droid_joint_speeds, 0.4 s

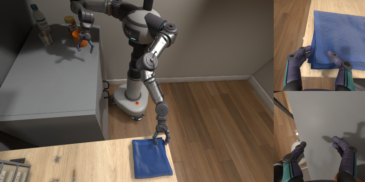R joints 88 58 103 128 76 79 -53, 341 -144 969, 43 20 -88, 54 -84 7, 53, tips 0 -33 96, 8 31 97, -8 32 97. L joints 85 1 -60 70 138 -25 22, 441 470 825, 55 51 -67, 69 -72 2, 30, tips 0 21 96, 8 -20 97, -8 -20 97. Torso joints 299. Camera 676 415 1480, -50 -28 -82, -61 79 10

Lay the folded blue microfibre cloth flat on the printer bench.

[0.00, 0.00, 0.00, 0.00, 0.00, 0.00, 0.00, 0.36, 0.000, 0.000, 0.000, 0.000, 0.000, 0.000, 0.000, 0.000, 0.000, 0.02, -0.01, 0.03, -0.01, -0.04, 0.04, 0.03, 0.74, 0.000, -0.007, 0.000, 0.000, 0.007, -0.001, 0.000, 0.012, -0.002, 0.000]
